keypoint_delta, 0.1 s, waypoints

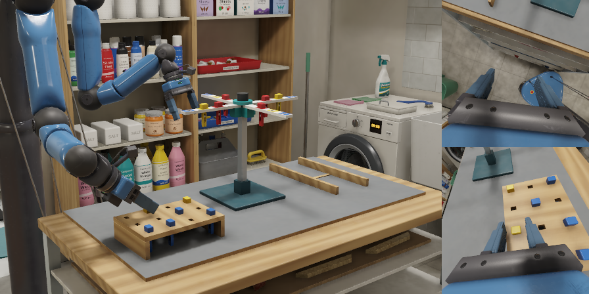R -189 522 1404, 62 65 45, 59 0 -81, 42. L -124 416 2038, 33 92 -21, -71 9 -70, 84. Base. Camera 612, 0 26 97, 100 0 0

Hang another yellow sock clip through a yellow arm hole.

R500502500518500476483500524 L500500501500499499500501498 B500500500
